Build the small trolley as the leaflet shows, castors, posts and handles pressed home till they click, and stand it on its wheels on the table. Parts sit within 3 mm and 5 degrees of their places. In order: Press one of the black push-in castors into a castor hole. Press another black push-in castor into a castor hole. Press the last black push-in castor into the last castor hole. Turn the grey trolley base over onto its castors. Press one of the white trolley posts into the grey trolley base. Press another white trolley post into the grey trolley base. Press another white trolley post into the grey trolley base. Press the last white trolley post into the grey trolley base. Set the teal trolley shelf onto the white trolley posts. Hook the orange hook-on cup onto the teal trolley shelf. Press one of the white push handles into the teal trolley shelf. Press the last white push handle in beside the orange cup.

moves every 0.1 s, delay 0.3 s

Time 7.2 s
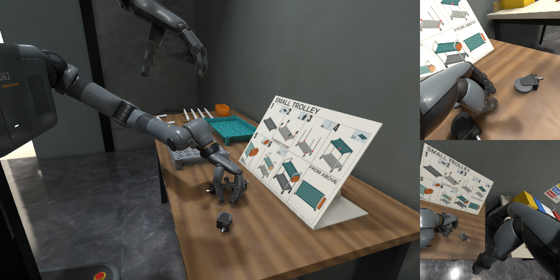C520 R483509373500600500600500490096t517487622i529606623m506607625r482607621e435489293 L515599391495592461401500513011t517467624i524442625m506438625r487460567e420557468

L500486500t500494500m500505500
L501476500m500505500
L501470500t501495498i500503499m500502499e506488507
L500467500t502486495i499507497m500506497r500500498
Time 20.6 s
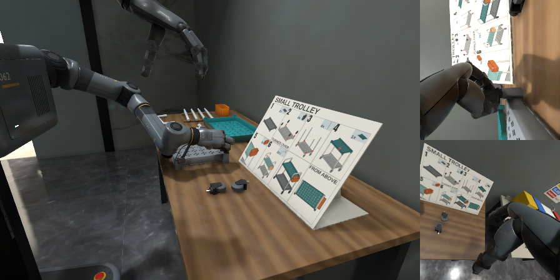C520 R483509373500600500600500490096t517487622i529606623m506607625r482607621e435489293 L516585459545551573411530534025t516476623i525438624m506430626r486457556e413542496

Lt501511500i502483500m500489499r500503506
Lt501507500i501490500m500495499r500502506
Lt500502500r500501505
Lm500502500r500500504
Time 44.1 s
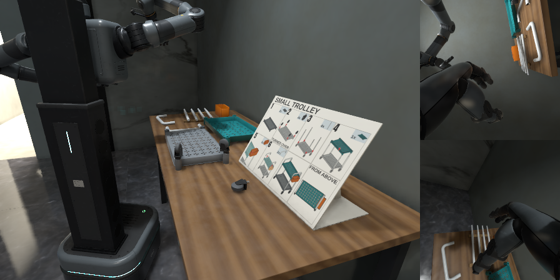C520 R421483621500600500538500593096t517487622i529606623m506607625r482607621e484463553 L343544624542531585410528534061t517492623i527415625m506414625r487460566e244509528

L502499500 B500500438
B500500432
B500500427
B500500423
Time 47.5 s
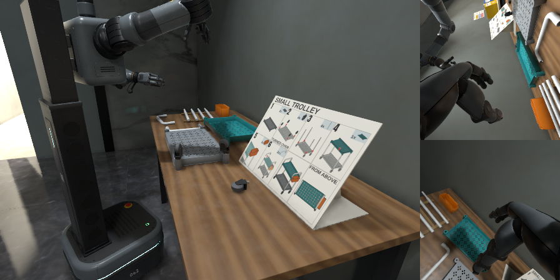C520 R484483562500600500587500549096t517487622i529606623m506607625r487540568e490463470 L424543613586531541451528582061t517492623i527415625m506414625r487460566e287509599

R482510513512504518500
R477510516515506523500
R473507517516507529500e502516491
R471503518517510535500e501516491
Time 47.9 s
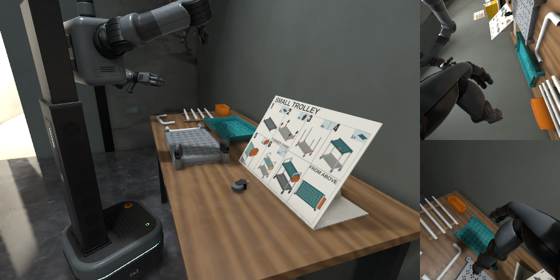C520 R479486566487599508588507548096t517487622i529606623m506607625r487540567e491466469 L424543613586531541451528582061t517492623i527415625m506414625r487460566e287509599

R472496519518514541500
R474488518518518547500
R482480517516521553500
R493473515515524558500
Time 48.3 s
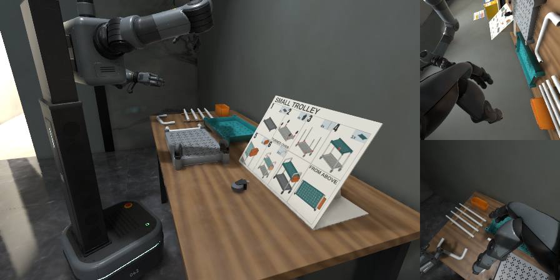C520 R467488574451581533584533542096t517487622i529606623m506607625r487540567e492472466 L424543613586531541451528582061t517492623i527415625m506414625r487460566e287509599

R507468512513526563500e496524479
R524467508510528568500e493524477
R543470504508530572500e492523478
R561479498507531576500e490522476
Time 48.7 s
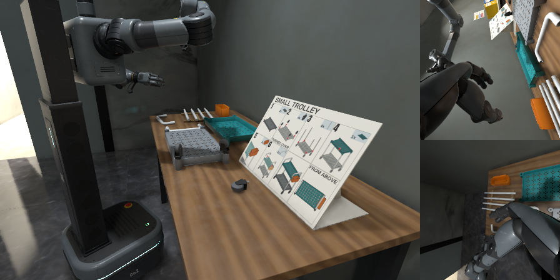C520 R458478583427519566551579534096t517487622i529606623m506607625r487540567e492483461 L424544613586531541451528582061t517492623i527415625m506414625r487460566e287509599

R575493491507531578500
R586508483507532578500
R591526473508532578500
R589544463510533577500
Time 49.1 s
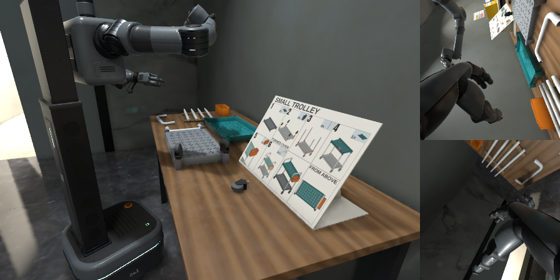C520 R477463585481454587471587540096t517487622i529606623m506607625r487540567e489492451 L424544613586531541451528582061t517492623i527415625m506414625r487460566e287509599

R583560454511535575500
R573571446511537570500
R559579440512538565500e482505477
R544583435512540560500
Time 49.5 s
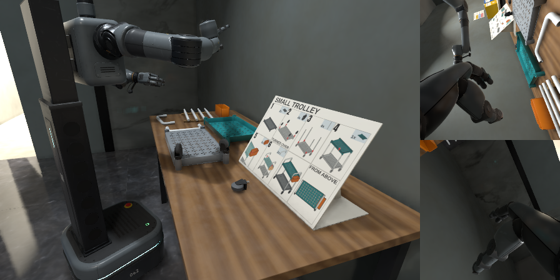C520 R518474574568477569432514572096t517487622i529606623m506607625r487540567e482500440 L424544613586531541451528582061t517492623i527415625m506414625r487460566e287509599

R530582432511541554500e483501480
R516579432509541548500e484499481
R505571434507540542500e486497484
R495563438505538536500e487497486
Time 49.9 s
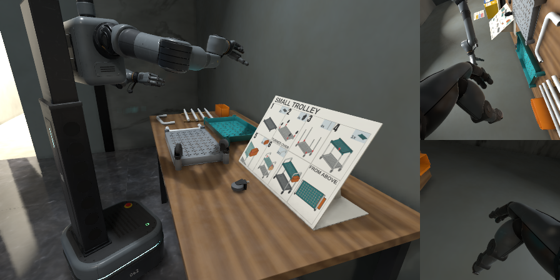C520 R545509548582551527496458590096t517487622i529606623m506607625r487540567e475503430 L424543613586531541451528582061t517492623i527415625m506414625r487460566e287509599

R489553444503534529500e489497489
R486545450501531524500e491494490
R485536457500526519500e493495493
R486527466499521515500e494496494
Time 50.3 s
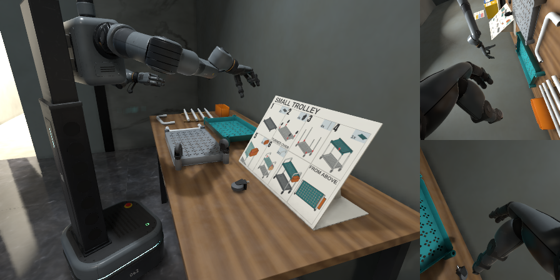C520 R548539522546589502563466570096t517487622i529606623m506607625r487540567e468502423 L424543613586531541451528582061t517492623i527415625m506414625r487460566e287509599

R487520474498516511500e496497496
R491512484498511507500e499496498
R496505492
R499501498499502501500
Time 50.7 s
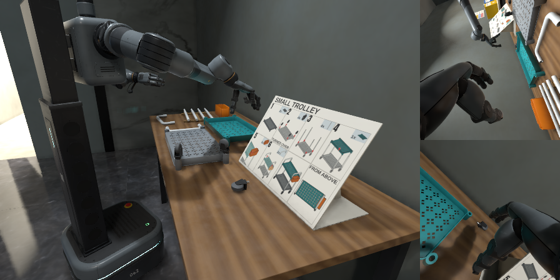C520 R541558502512599492593491535096t517487622i529606623m506607625r487540567e464501419 L424543613586531541451528582061t517492623i527415625m506414625r487460566e287509599

hold
hold
hold
hold
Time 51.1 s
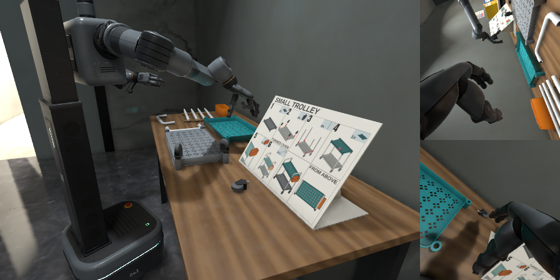C520 R537562495502599490597500522096t517487622i529606623m506607625r487540567e464500418 L424543613586531541451528582061t517492623i527415625m506414625r487460566e287509599

hold
R499500500
hold
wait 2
R519507502t500504501i500496501m500495500
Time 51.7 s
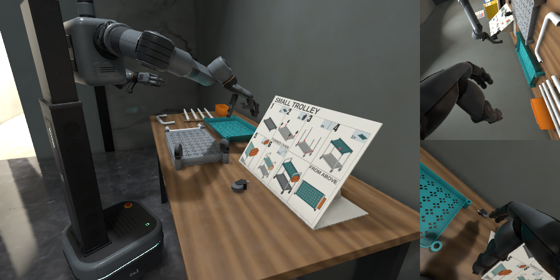C520 R537562496502599490598500522096t517487622i529606623m506607625r487540567e464500418 L424544613586531541451528582061t517492623i527415625m506414625r487460566e287509599

R537514503t500507502m500496500r500501499
R545516505t500501500i500499500m500499500
R545517505t500504501i500496500m500495500
R544516504t500507500i499494500m500490500
R543515504t500510500i499492500m500488500
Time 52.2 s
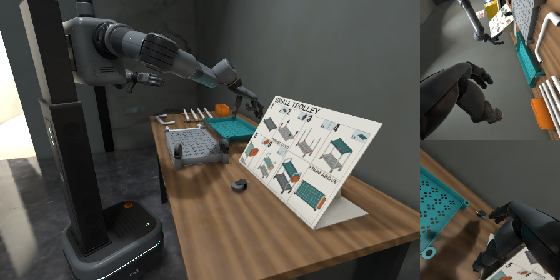C520 R545565496502599489598500522096t517491623i529602624m506604625r487540567e468502422 L424543613586531541451528582061t517492623i527415625m506414625r487460566e287509599

R544516505t500511500i499494500m500489500
R545517505t500505500i499493500m500494500
R544516504t500506500i499494500m500495500
R541515504t500506500i499494500m500495500
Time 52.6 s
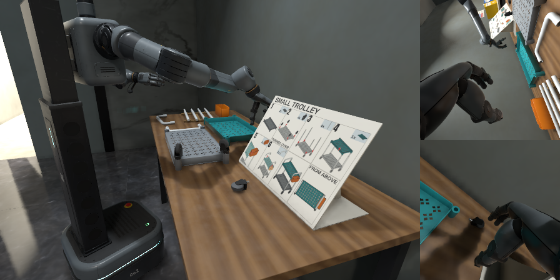C520 R564572498501599489598501522080t517499624i528596624m506594625r487541566e475511434 L424543613586531541451528582061t517492623i527415625m506414625r487460566e287509599

R526509503i499494500m500495500
Rt500505500i500497500m500498500
Rt500516499i499492500m500493499r500500498
Rt500503500i500498500m500498500r500499500
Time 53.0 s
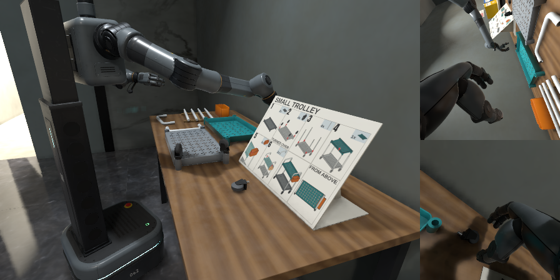C520 R583579500501599490598501522064t517507623i527588624m506586625r487541566e482518451 L424544613586531541451528582061t517492623i527415625m506414625r487460566e287509599

R500503501t500497500m500501500r500500501
R501520504500499500500
R500537507
R499540507500499500500
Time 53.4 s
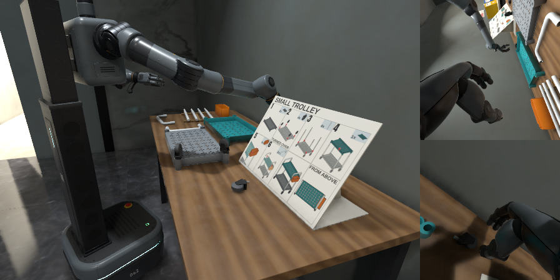C520 R585579500502599490598500522046t517518623i527581625m506580624r487540565e483518454 L424543613586531541451528582061t517492623i527415625m506414625r487460566e287509599

R500532505
R500523502
R499516501t500503500i500497500m500497500
R499510500t500505500i500495500m500495500
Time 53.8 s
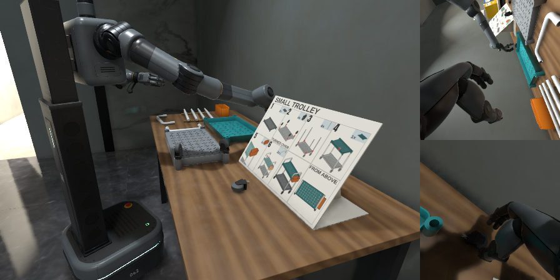C520 R585590502502599490597501523055t517511623i527582624m506583624r487541567e482523460 L424544613586531541451528582061t517492623i527415625m506414625r487460566e287509599

R500505500t500505500i500495500
R501502499t500504500i500495500m500495500
Rt500504500i500495500m500495500
Rm500495500
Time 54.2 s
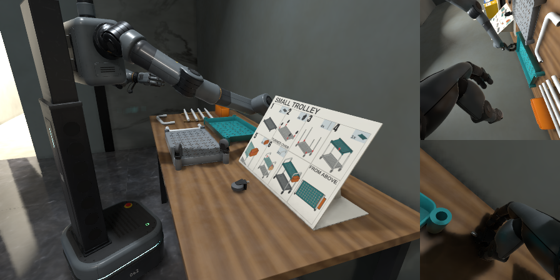C520 R585600503502599490597501523051t517513623i527580624m506581624r487541567e482526465 L424544613586531541451528582061t517492623i527415625m506414625r487460566e287509599

Rt500504500i500495500m500495500
Rt500504500i500495500m500495500
Rt500504500m500495500
Rt500499500i500495500m500501500
